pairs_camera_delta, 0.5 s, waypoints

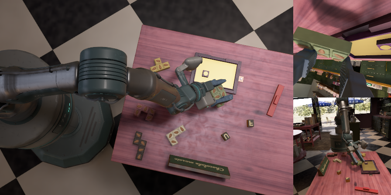R 274 -50 1225, 75 -23 62, -41 -90 16, 48. Base. Camera 1272, -1 -17 -99

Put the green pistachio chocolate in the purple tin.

position x=-3 y=-20 z=+4 rotation rx=-0.4 ry=-3.3 rz=-21.2 grip=-5 | base forward=+1 left=+0 turn_left=+0.0
